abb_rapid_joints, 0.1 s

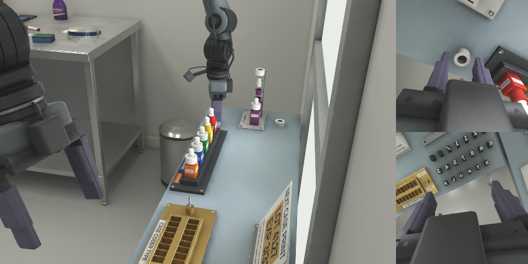R joints -19 -4 4 127 9 -87 -14, 380 -274 271, 34 0 -94, 0 -100 0, 94. L joints 8 70 -73 81 -24 -12 119, 189 520 34, 0 0 -100, 51 -86 0, 40. Torso joints 757. Base. Camera 713 -544 586, -43 78 -46, 87 49 1
T_ROB_R: MoveAbsJ [-19.3,-3.7,4.2,126.8,8.7,-87.3,-14.2], vmax, fine, tool0;
T_ROB_R: g_MoveTo 94.0;
T_ROB_L: MoveAbsJ [8.1,69.8,-72.9,80.6,-24.5,-11.5,119.4], vmax, fine, tool0;
T_ROB_L: g_MoveTo 40.3;
Set_torso [757.5];
Set_base [0.0,0.0,0.0];

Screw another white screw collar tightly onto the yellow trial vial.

T_ROB_L: MoveAbsJ [8.1,67.6,-73.0,77.4,-24.1,-10.7,118.2], vmax, fine, tool0;
Set_base [0.0,-0.1,0.0];
